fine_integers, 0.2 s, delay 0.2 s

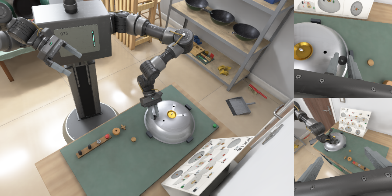R 399 -66 1321, 46 69 -56, 85 -53 4, 110. L 551 287 972, 65 6 -76, 9 -100 0, 23. Base. Camera 1082 -99 1904, -55 33 -77, 40 91 10
39940,-6570,132118,-21290,-12139,-11709,11000,55119,28697,97177,-29171,-1317,-10745,2306,0,0,0

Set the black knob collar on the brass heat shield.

39949,-6586,132100,-21299,-12138,-11709,11000,53688,37713,97900,-28436,-3661,-10486,1727,-1,0,1
